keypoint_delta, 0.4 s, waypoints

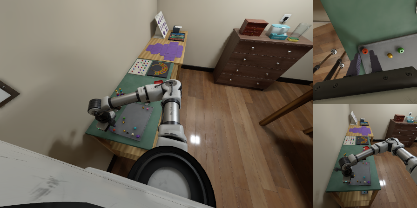R -281 619 292, 0 100 0, 30 0 95, 25. Base. Camera 665, 0 79 62, 100 0 0

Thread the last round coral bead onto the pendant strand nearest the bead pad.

R500523502501500499501500499 B500500500
